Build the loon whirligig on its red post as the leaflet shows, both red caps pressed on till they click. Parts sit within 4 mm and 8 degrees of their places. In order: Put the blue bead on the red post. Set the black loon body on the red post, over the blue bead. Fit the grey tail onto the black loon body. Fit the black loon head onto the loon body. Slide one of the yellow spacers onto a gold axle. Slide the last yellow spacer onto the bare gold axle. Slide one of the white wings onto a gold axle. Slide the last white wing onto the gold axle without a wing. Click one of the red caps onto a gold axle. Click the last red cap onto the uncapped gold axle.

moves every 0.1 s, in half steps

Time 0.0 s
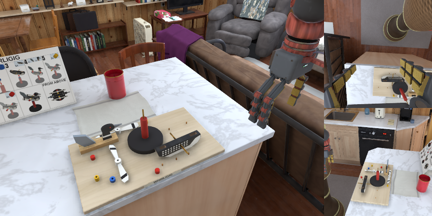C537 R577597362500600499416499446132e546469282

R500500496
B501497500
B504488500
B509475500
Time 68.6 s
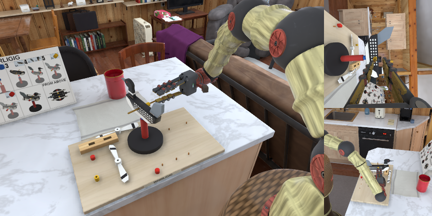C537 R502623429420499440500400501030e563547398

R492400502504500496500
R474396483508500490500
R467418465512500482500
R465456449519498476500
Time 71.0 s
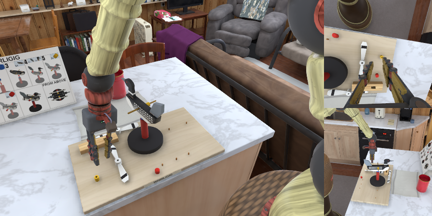C537 R450647372489599491421486441030e509496339

R469550471514502482500
R480534480510502488500
R490520488506500494500
R496514492504500496500
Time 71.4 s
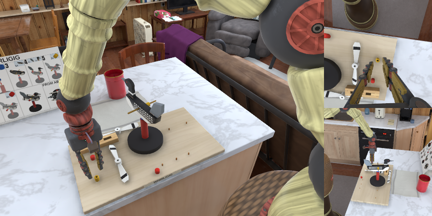C537 R445655368499600499419498441030e500503335

R498508496
hold
hold
hold
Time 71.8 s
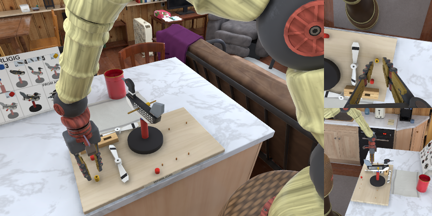C537 R444656367500600500419500441030e498504335

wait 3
R506500500
hold
R506500500
hold
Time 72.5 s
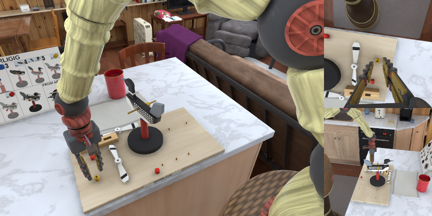C537 R445656367500600500419500441030e499503335

hold
R504516500
R506532502
R506544502
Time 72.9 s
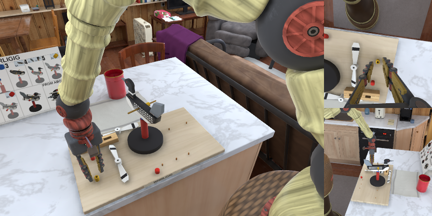C537 R445658367500600500419500441030e497506336

R502542504
R504534500
R504526498
hold
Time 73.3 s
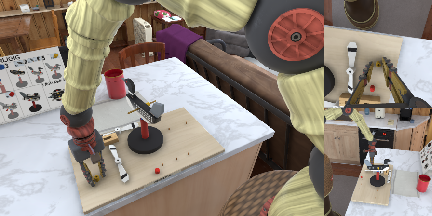C537 R445666368500600500419500441030e495510338

R504506498
hold
R504502500500500500469
hold
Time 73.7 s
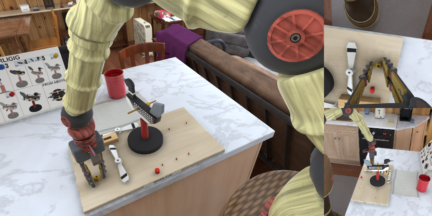C537 R445667368500600500419500441030e495511338

hold
hold
hold
hold
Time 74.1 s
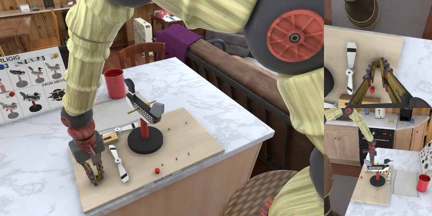C537 R445667368500600500419500441014e495511338

hold
hold
hold
hold
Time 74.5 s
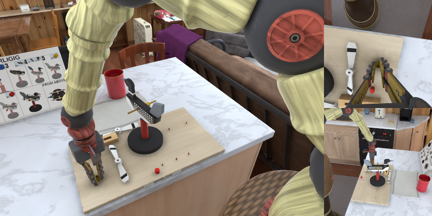C537 R445667368500600500419500441013e495511338

hold
hold
R504474500
R504448502502500496500
R508436508510500486500
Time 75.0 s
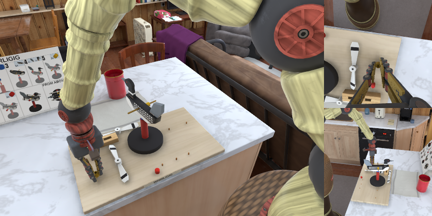C537 R445660368502600501419502441013e497507337

R514446516519500476500
R513460524523500471500
R511470528525500467500
R513476528527500467500
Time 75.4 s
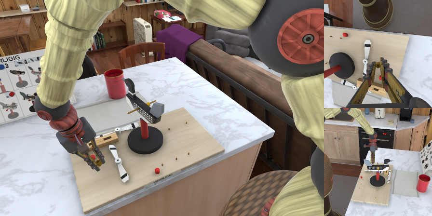C537 R448652373523596516423528443013e494506332

R515474528527500467500
R517474528527500467500
R517474526527500467500
R515474526527498469500
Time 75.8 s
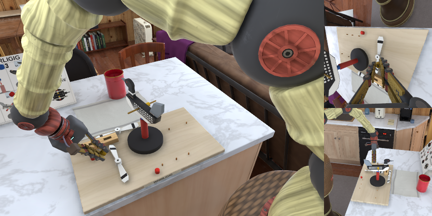C537 R451647379543584532432554450013e488511328

R513476526527498469500
R515476526527500467500
R515476526527500467500
R515474526525500467500
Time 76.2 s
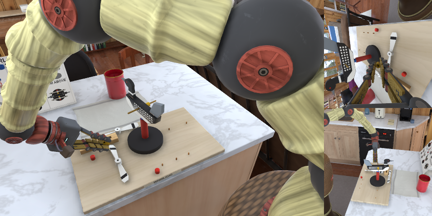C537 R453641384560566546447576461013e481520326

R517474524525500467500
R517476524527500467500
R515476524527498467500
R515474526527498467500
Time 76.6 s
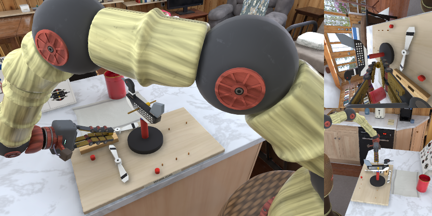C537 R455636389573541555467591475013e475531326

R515474526527500467500
R515476524525500467500
R517476524525500467500
R519476526523498471500
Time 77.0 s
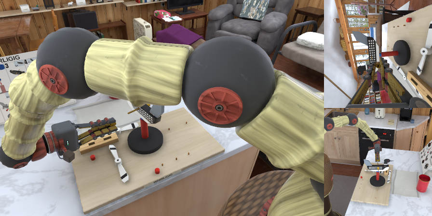C537 R458630395579514559489599492013e472543328

R521480527521498474500
R523488523514500482500
R526496519506500490500
R522498515502500496500
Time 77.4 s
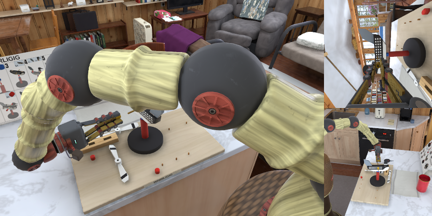C537 R462628399580501561500600500013e471549331

R514500508
R508500504
hold
hold
hold
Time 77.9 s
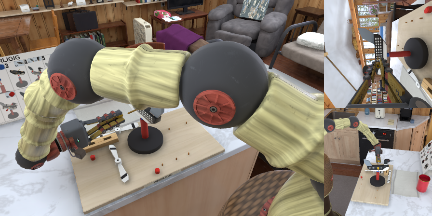C537 R463628400580500560500600500013e472548332

R506500500
R510500500
R514500500
R516502502500502500500
